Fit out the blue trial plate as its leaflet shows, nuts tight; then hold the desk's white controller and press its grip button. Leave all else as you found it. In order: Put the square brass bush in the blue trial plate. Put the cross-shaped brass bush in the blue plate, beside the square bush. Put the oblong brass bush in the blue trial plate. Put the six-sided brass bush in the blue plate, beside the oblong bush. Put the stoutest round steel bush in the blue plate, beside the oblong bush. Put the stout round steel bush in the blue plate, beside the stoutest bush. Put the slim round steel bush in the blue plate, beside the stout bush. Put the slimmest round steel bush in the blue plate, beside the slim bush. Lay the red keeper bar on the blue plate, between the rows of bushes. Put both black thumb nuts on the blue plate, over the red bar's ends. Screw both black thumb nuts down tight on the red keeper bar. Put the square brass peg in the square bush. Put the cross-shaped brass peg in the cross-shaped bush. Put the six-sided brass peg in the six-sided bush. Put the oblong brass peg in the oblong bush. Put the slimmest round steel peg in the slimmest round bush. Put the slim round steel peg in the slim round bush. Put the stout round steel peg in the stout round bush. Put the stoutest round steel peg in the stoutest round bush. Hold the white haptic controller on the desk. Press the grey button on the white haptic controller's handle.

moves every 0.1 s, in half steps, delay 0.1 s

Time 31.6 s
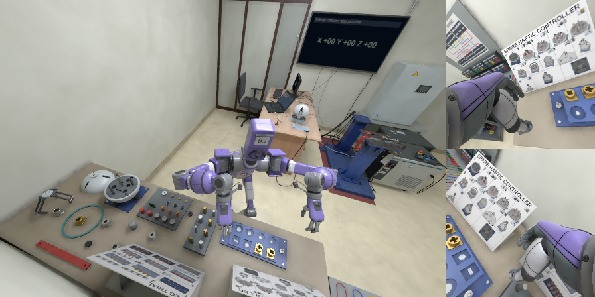C539 R511688342500600500506500400055t515512624i524581626m507582625r490540566e451675399 L611688349500600500494500600054t515488624i524419626m506419625r490460566e665673414

B497526475
B497527474
B497528472
B497530471
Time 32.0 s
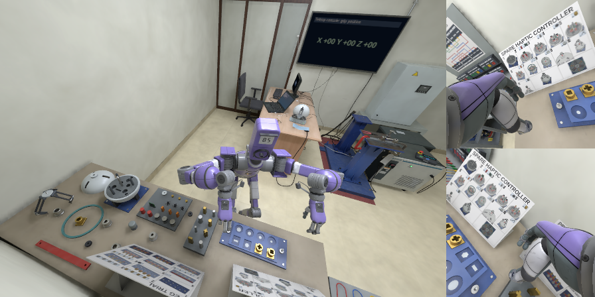C539 R512688348500600500498500400055t515512624i524581626m507582625r490540566e456675408 L612688347500600500501500600054t515488624i524419626m506419625r490460566e670673407

B496531470
B496532468
B496533467
B497534466
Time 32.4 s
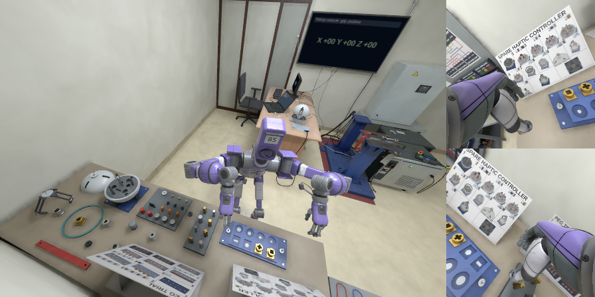C539 R514688355500600500488500401055t515512624i524581626m507582625r490540566e463675419 L613688344500600500511500599054t515488624i524419626m506419625r490460566e677673399

B496535466
B496536465
B496537464
B496538462
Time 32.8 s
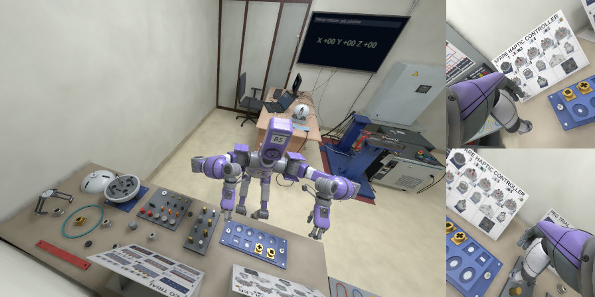C539 R516688361500600500480500402055t515512624i524581626m507582625r490540566e472675431 L614688341500600500520500598054t515488624i524419626m506419625r490460566e683673390

B496539461
B496539461
B496540461
B496541460
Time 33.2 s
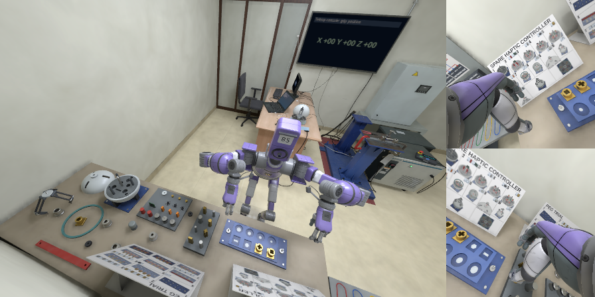C539 R519688368500600500469500405055t515512624i524581626m507582625r490540566e483675442 L614688338500600500531500595054t515488624i524419626m506419625r490460566e688673378

B496542459
B495542460
B495543458
B496543458
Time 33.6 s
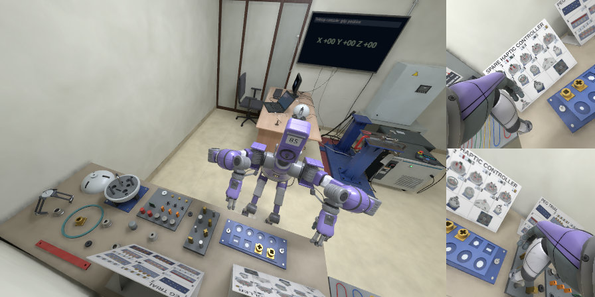C539 R524688375500600500458500409055t515512624i524581626m507582625r490540566e497675453 L615688334500600500541500591054t515488624i524419626m506419625r490460566e693673366

B496543457
B496544457
B495544457
B495544457
